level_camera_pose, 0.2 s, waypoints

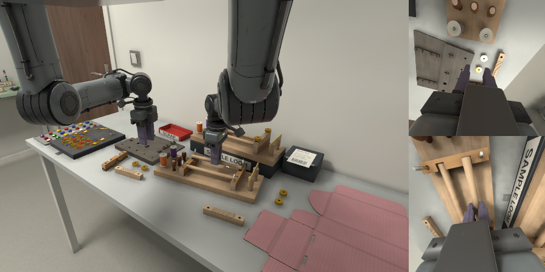R 44 432 729, 0 100 0, 42 0 91, 13. L -214 380 792, 0 100 0, -42 0 -91, 32. Base. Camera 503, 0 42 91, 100 -1 0
R511608432500600500542500591013 L446595448500600500458500409032 B500500500

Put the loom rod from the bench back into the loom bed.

R511610432500600500544500590000 B500499500
